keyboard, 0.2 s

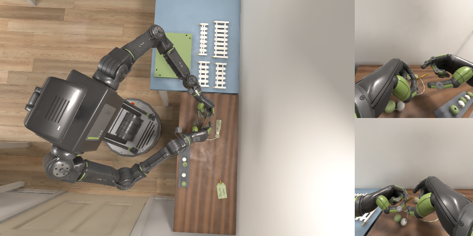R 148 1129 98, 32 62 71, 95 -26 -20, 27, tips 15 18 124, 15 76 125, 6 44 74, -10 40 65, -22 39 59. L 161 1163 125, -4 48 -87, -97 18 14, 0, tips 18 -38 106, 19 -50 108, 7 -44 63, -10 -42 56, -22 -42 51. Base. Camera 1263, 0 99 11, 100 0 0

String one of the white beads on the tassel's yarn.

R> a7 r7 s13 k2 j1 x1 L> d7 f2 w18 e1 l1
